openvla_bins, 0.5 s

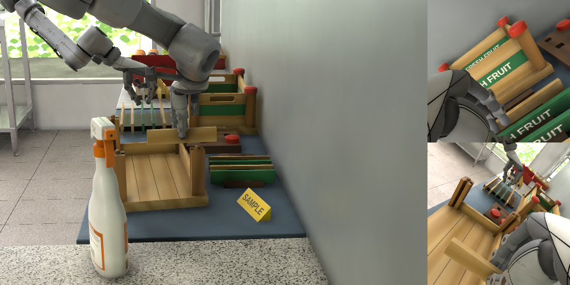R -70 -25 1243, -1 92 39, -17 -39 91, 2, tips 17 41 134, 25 60 135, 7 59 135, -11 47 60. L -219 -132 1769, 16 93 34, -98 20 -7, 13, tips 16 -36 135, 26 -65 135, 7 -65 135, -11 -44 71. Base. Camera 1336, 1 -94 -33

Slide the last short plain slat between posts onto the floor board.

96 129 83 128 122 126 0 127 128 128 128 128 128 128 128 128 128 128 128 128 128 128 128 128 128 31 128 128 128 128 128 128 128 128 128 128 128 128 128 128 128
